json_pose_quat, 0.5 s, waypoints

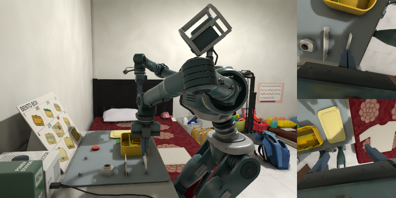R 340 -281 240, 0 0 -100, 0 -100 0, 110. L 358 201 75, 1 0 -100, -100 1 -1, 2. Base. Camera 451 1020 422, -13 -98 -16, -99 12 1
{"right": {"position": [0.340, -0.281, 0.240], "rotation": [0.000, 1.000, 0.000, 0.000], "gripper": 0.110}, "left": {"position": [0.358, 0.201, 0.075], "rotation": [0.004, -0.704, 0.710, -0.006], "gripper": 0.002}, "base": [0.000, 0.000, 0.000]}

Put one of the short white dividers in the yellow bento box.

{"left": {"position": [0.362, 0.156, 0.121], "rotation": [0.003, -0.594, 0.805, -0.004], "gripper": 0.000}}
